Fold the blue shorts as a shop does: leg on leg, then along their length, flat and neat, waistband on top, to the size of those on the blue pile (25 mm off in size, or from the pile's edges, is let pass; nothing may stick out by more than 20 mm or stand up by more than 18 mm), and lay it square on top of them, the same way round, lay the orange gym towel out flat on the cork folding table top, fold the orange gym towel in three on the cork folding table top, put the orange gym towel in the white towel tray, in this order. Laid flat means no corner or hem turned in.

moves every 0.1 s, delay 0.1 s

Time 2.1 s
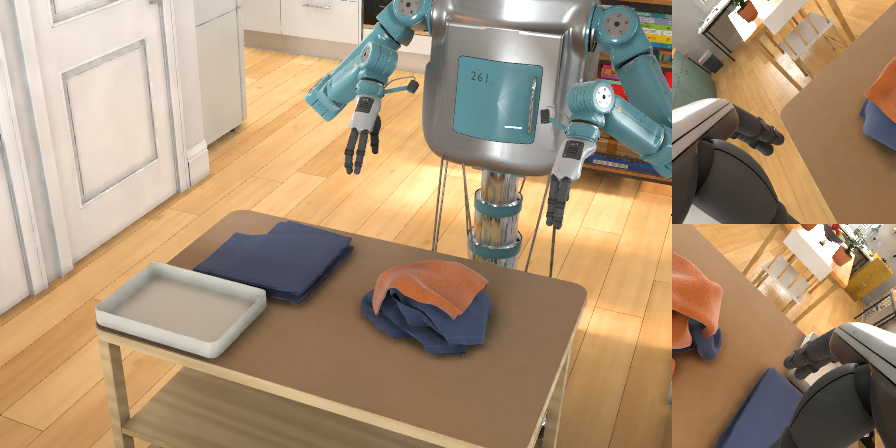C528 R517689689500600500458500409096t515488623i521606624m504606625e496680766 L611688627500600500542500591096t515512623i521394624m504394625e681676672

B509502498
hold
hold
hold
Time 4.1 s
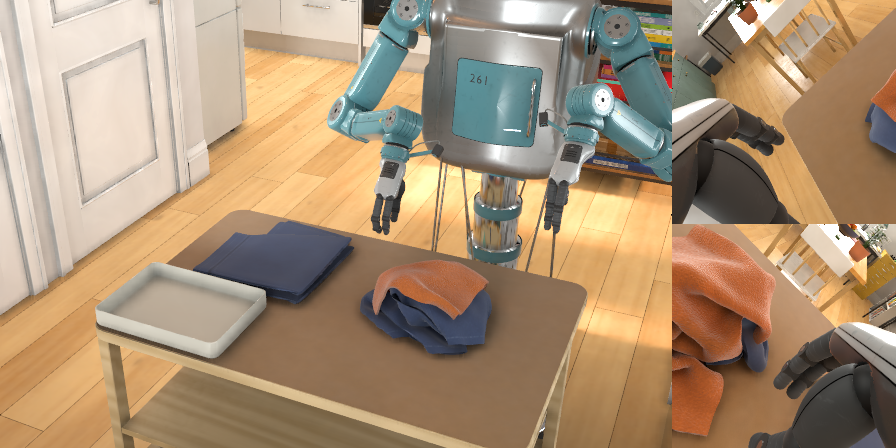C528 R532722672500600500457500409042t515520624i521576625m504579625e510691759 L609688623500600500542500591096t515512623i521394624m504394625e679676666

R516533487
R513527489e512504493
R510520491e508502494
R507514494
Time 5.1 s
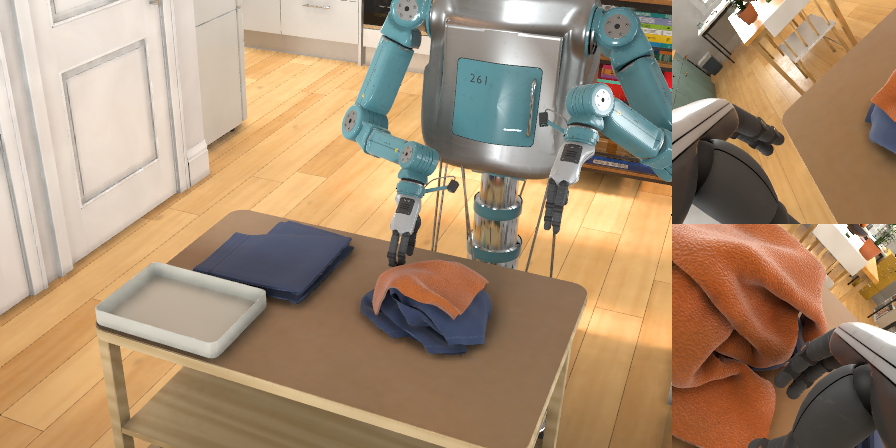C528 R540738666500600500458500409050t515514624i521579625m504579625e519695755 L609688623500600500542500591096t515512623i521394624m504394625e679676666

R500507498
R501508498
R500510499
R500512499
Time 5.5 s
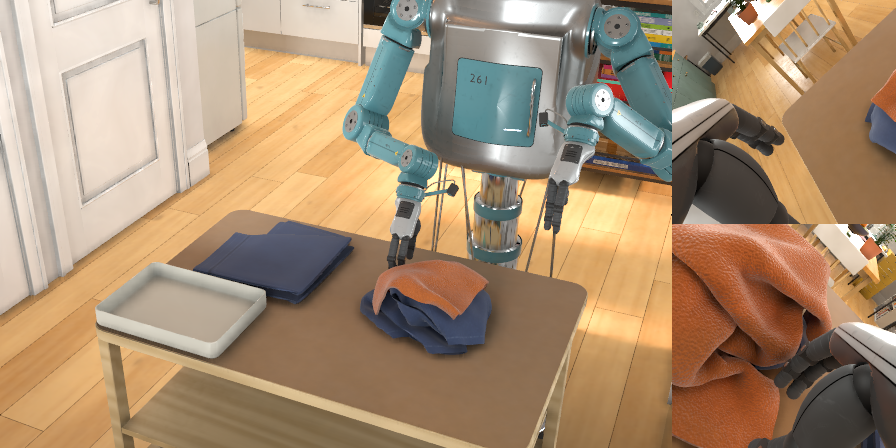C528 R540741665500600500457500409050t515514624i521579625m504579625e520695755 L609688623500600500542500591096t515512623i521394624m504394625e679676666

R500514498
R501513498
R501511499
R500509500
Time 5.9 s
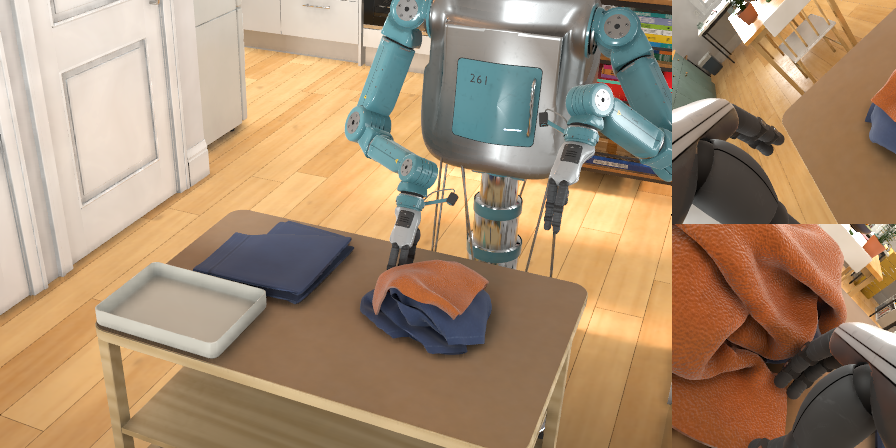C528 R540746664500600500458500409050t515514624i521579625m504579625e521696755 L609688623500600500542500591096t515512623i521394624m504394625e679676666

R500507500
R500506500
Rt501500501
Rm500501501
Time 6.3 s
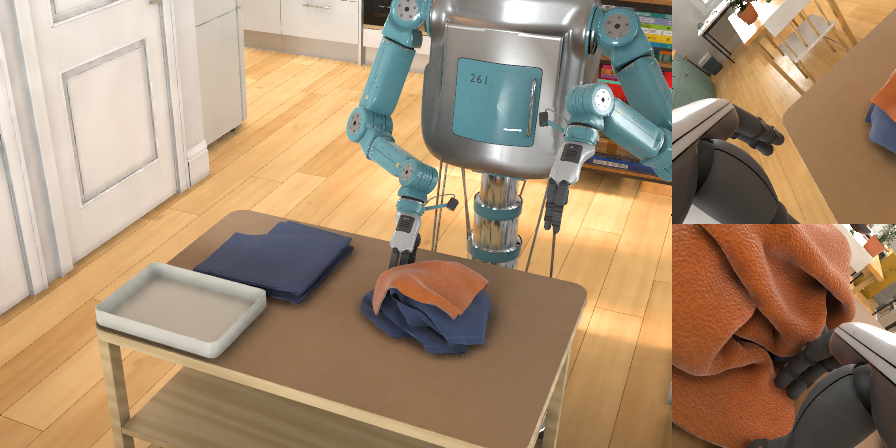C528 R540748664500600499458499409050t514514624i521579625m504579625e522696755 L609688624500600500542500591096t515512623i521394624m504394625e679676666

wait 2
R500503501t501505500i500495500m500496500
Rm500495500
R499502501
Rt500505500i500495500m500495500
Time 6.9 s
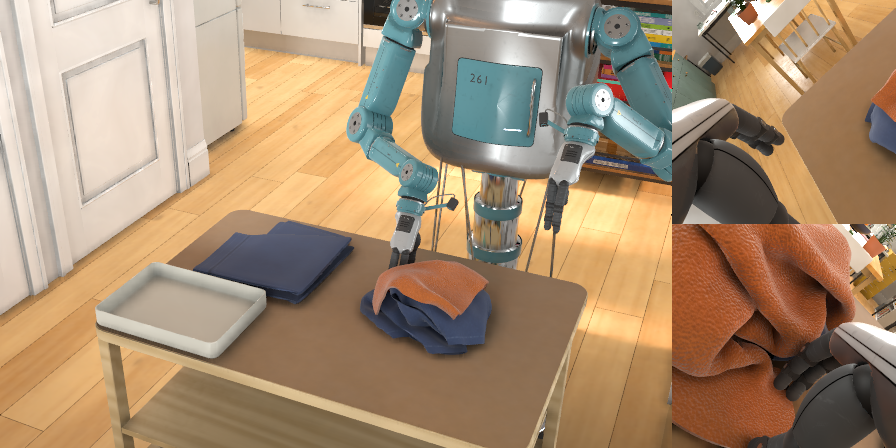C528 R540748664500600499458499409045t515516625i521576625m504576625e522696755 L609688623500600500542500591096t515512623i521394624m504394625e679676666

Rt500505500m500495500
R500503501t500505500i500496500
Rt500505500i500496500m500496500
Rt500505499i500496500m500496500
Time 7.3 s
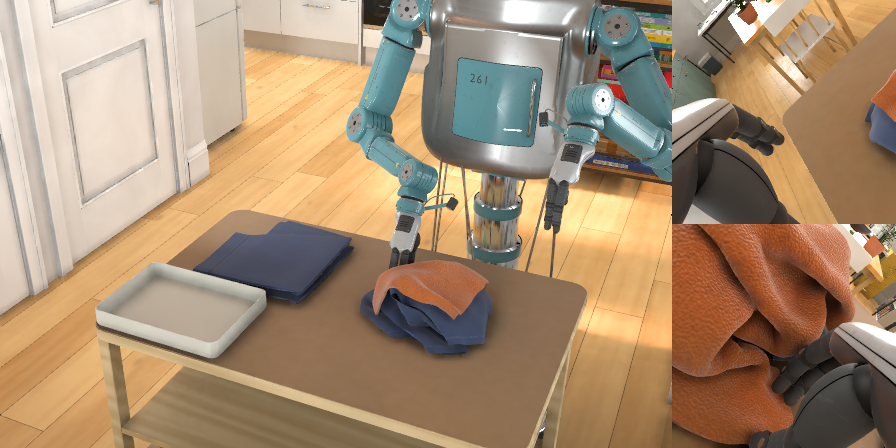C528 R540748664500600499458500409035t515521625i521571625m504570625e522696755 L609688623500600500542500591096t515512623i521394624m504394625e679676666

Rt500506499i500496500m500496500
Rt500505500i500495500m500496500
Rm500496500
Rt500504500i500495500m500496500
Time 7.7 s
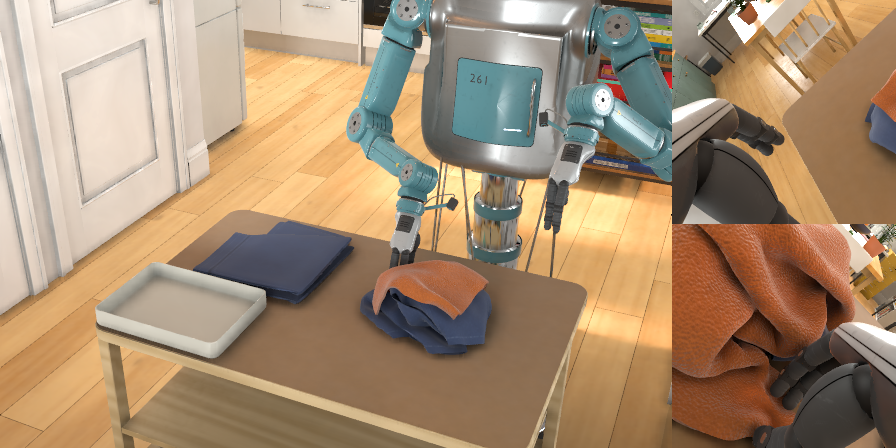C528 R540748664500600499458499409026t515526624i521568625m504566625e522696755 L609688623500600500542500591096t515512623i521394624m504394625e679676666

Rt500505500i500495500m500496500
Rt500505500i500495500m500496500
Rt500505500i500495500m500496500
Rt500506500i500494500m500496500
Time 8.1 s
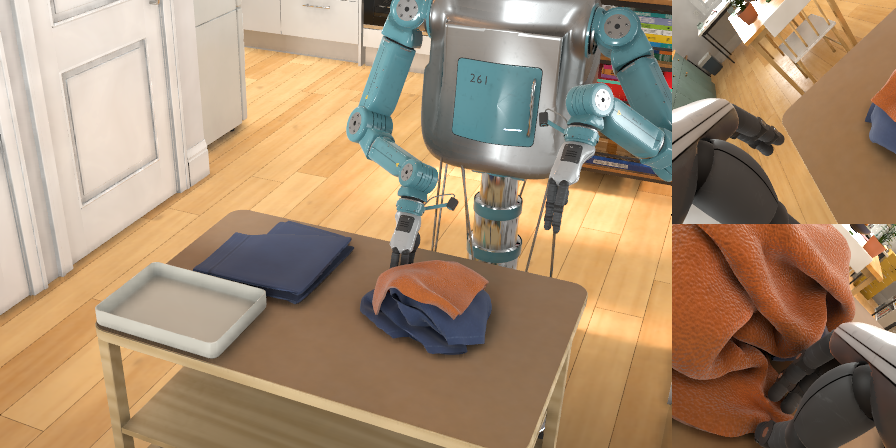C528 R540748664500600499458499409017t515530625i521562626m504561625e522696755 L609688623500600500542500591096t515512623i521394624m504394625e679676666

Rt500506499i500494499m500495500
Rt500506499i500493499m500495500
Rt500506500i500494500m500495500
Ri500495500m500495500
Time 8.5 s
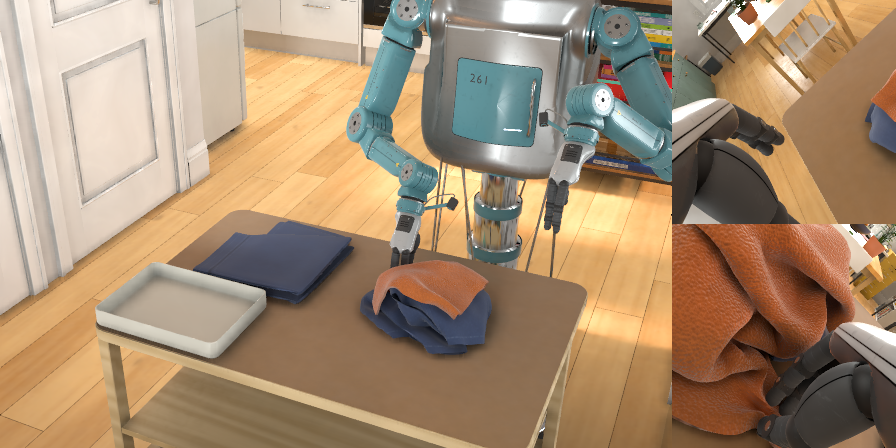C528 R540748664500600499458499409008t515534625i521557625m504556625e522696755 L609688623500600500542500591096t515512623i521394624m504394625e679676666

Ri500493500m500495500
Rt500501499i500492499m500494500
Ri500492498m500493499
Rt501514496i499492497m500496498
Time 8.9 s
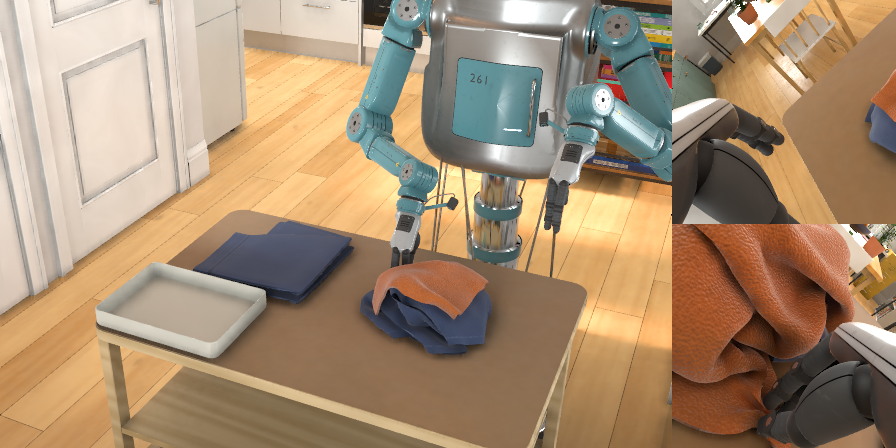C528 R540748664500600499458499409003t515534625i521552626m504551627e522696755 L609688623500600500542500591096t515512623i521394624m504394625e679676666

Rt503532488i498485492m501492494
Rt505545477i497477486m501488491
Rt506546474i497474484m501486491
Ri497480487
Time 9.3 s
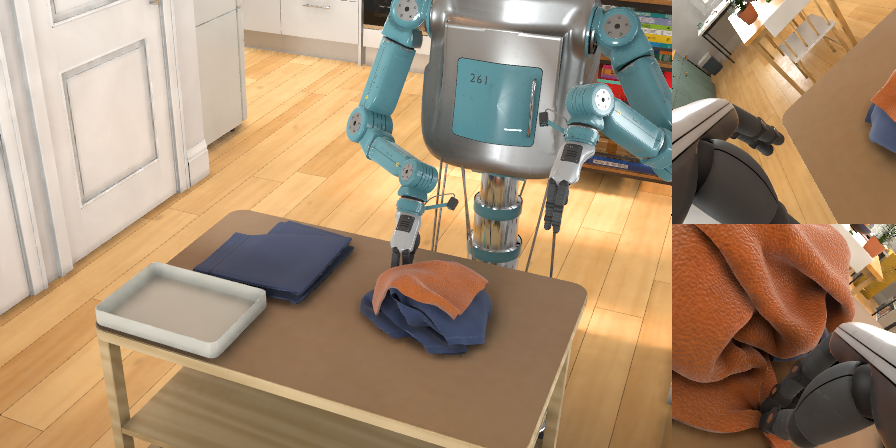C528 R540748664500600500458500409000t516539625i521544623m505552626e522696755 L609688624500600500542500591096t515512623i521394624m504394625e679676666

Rm499484491
R499500501
R499496501
R499489501
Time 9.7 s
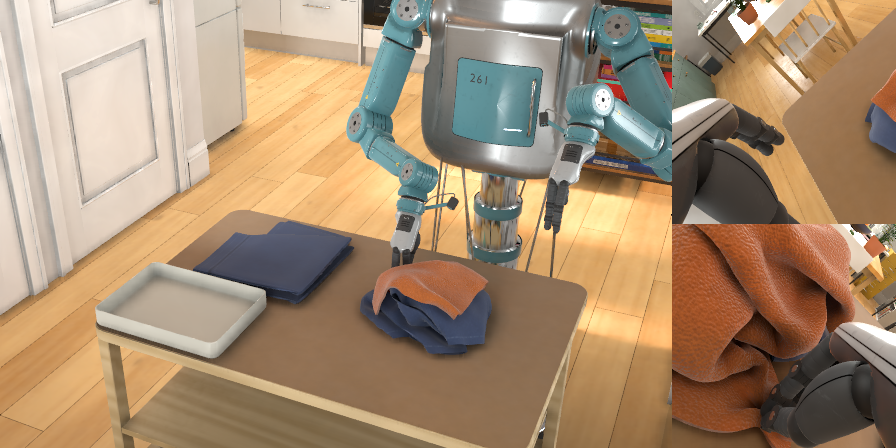C528 R540748664500600500458500409000t514539624i521544623m504552626e522696755 L609688623500600500542500591096t515512623i521394624m504394625e679676666

R500482500
R500476499
R500472499499500501500e492496496
R500469499497500502500
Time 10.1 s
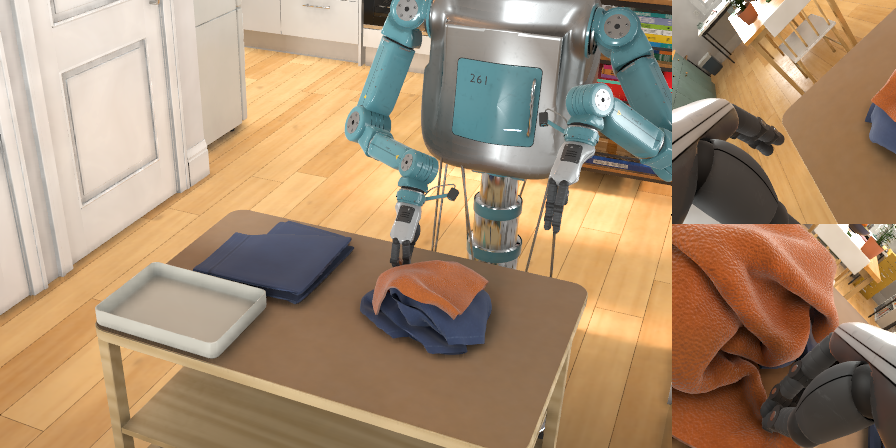C528 R540739664500600500457500409000t514540624i521544623m504552626e520695754 L609688623500600500542500591096t515512623i521394624m504394625e679676666

R500469500495500503500
R499469500493500503500
R499469499493500503500
R499469499493500503500
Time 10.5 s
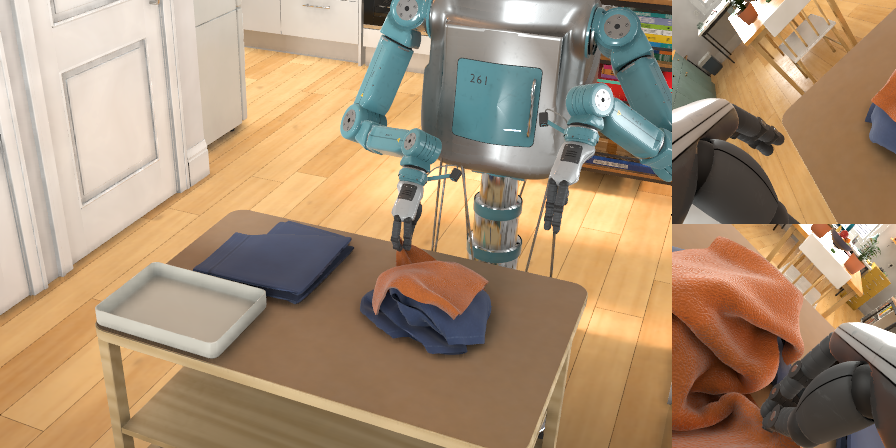C528 R539728664496600492458492410000t514540624i521544623m504552626e518695754 L609688623500600500542500591096t515512623i521394624m504394625e679676666

R499469498493500504500
R499469498493500504500
R499469498492500504500
R498469498492500503500e494496496
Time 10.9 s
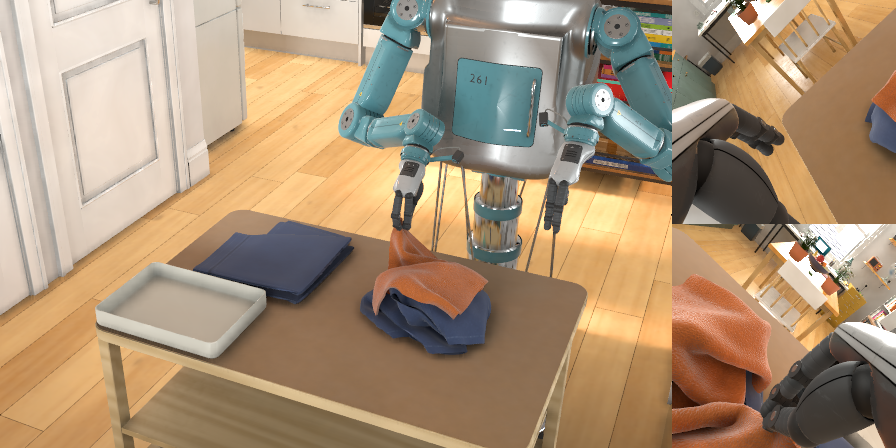C528 R539713663491598481459479412000t514540624i521544623m504553626e517694754 L609688623500600500542500591096t515512623i521394624m504394625e679676666

R497469497493500503500e493495494
R497470497493500503500e495495493
R498470497493500504500
R498470497493500504500
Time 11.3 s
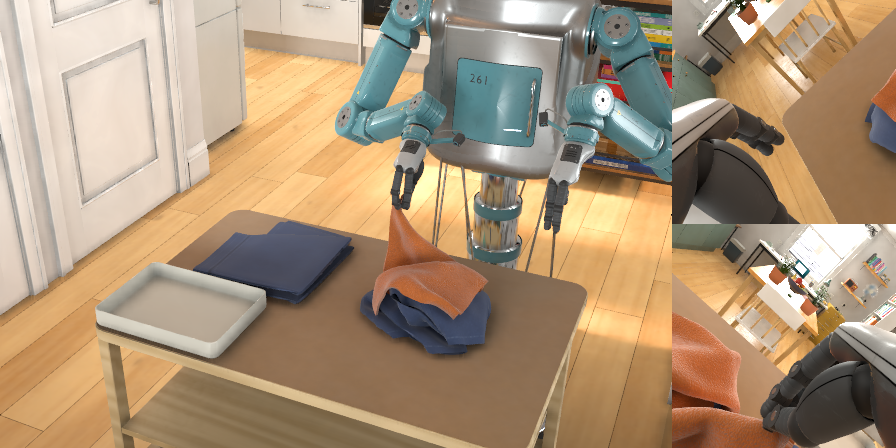C528 R538701661487595471460468414000t513540624i521544623m504553626e515692752 L609688623500600500542500591096t515512623i521394624m504394625e679676666

R497469496493500503500
R496470495493500503500
R497470495493500504500
R497470495492500504500
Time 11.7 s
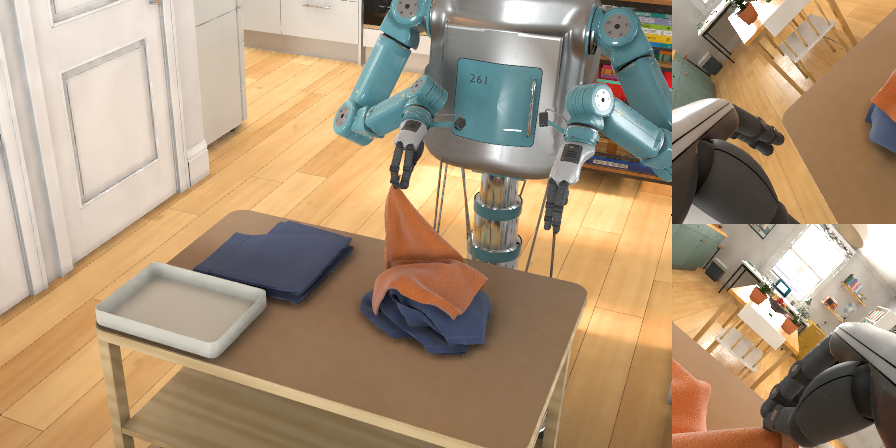C528 R536688659482591462461458418000t513540624i521544623m504553626e514691748 L609688623500600500542500591096t515512623i521394624m504394625e679676666

R496470495492500503500e494493490
R496473495494500503500
R497477496495500503500
R498483497496500502500
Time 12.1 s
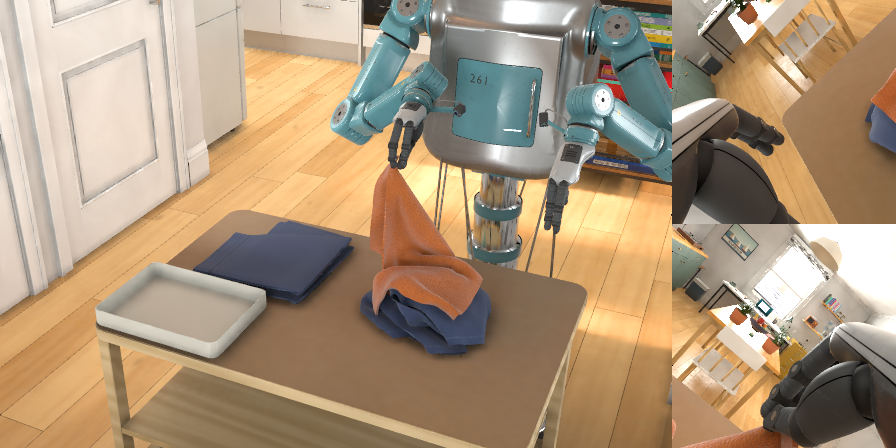C528 R534675657477585452464447423000t513540624i521544623m504553626e512688744 L609688623500600500542500591096t515512623i521394624m504394625e679676666

R498488497496500502500
R499493498
hold
R500499500
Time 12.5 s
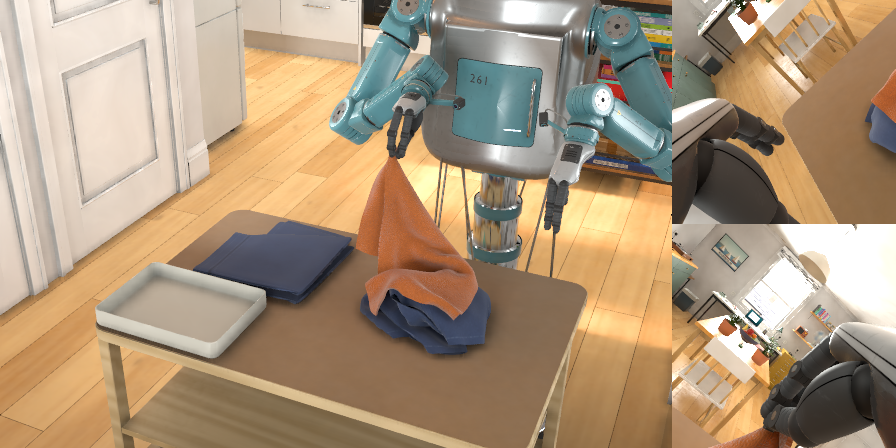C528 R534669656475582448465442426000t513540624i521544623m504553626e512687742 L609688623500600500542500591096t515512623i521394624m504394625e679676666

hold
hold
hold
hold
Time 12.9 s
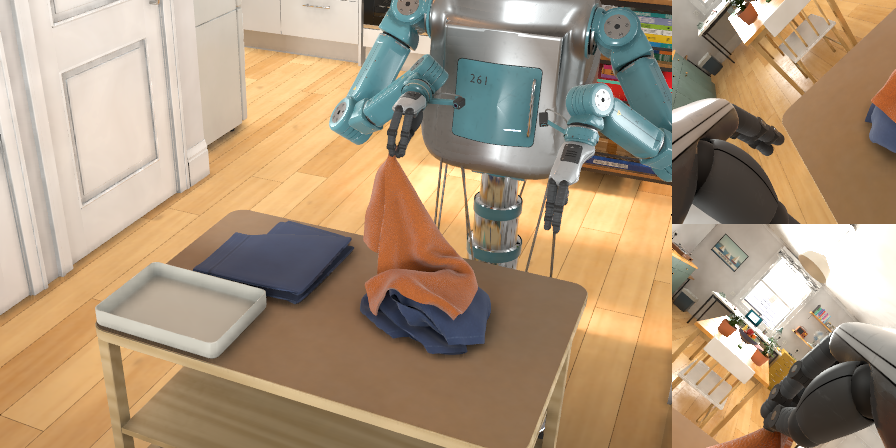C528 R534669656475582448465442426000t513541624i521544623m504553626e512687741 L609688623500600500542500591096t515512623i521394624m504394625e679676666

hold
hold
hold
hold
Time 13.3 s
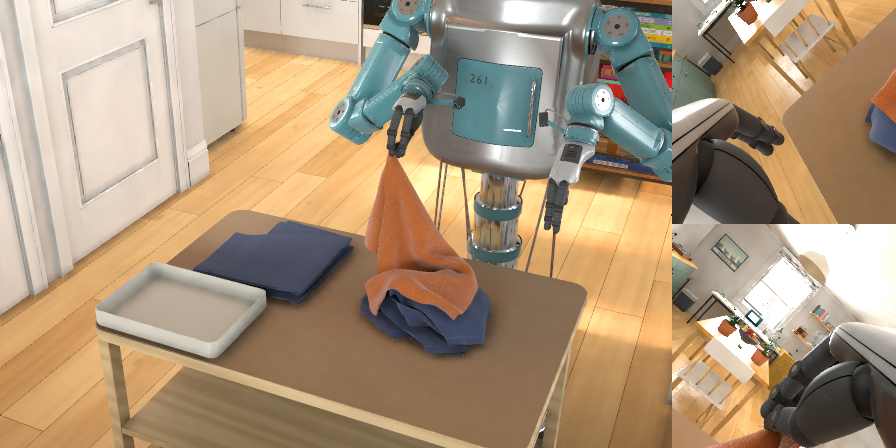C528 R534669656475582448465442426000t513541624i521544623m504553626e512687741 L609688623500600500542500591096t515512623i521394624m504394625e679676666

hold
hold
hold
hold
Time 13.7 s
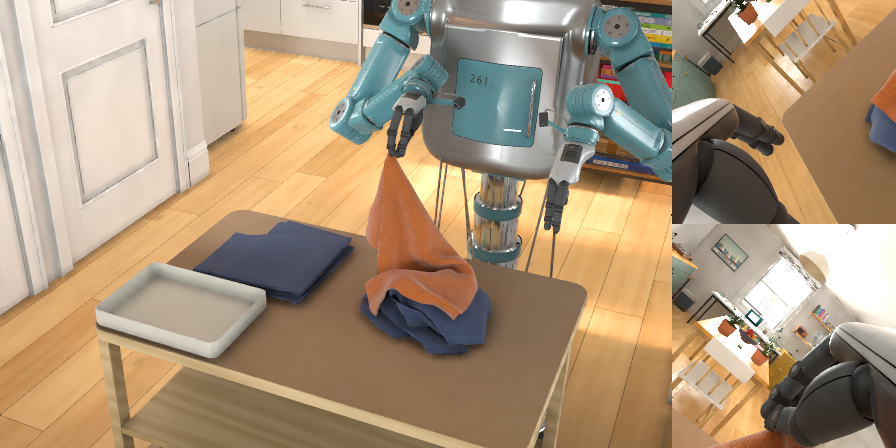C528 R534669656475582448465442426000t512541624i521544623m504553626e512687741 L609688623500600500542500591096t515512623i521394624m504394625e679676666

hold
Rt509539476
Rt509532480i498482489
hold
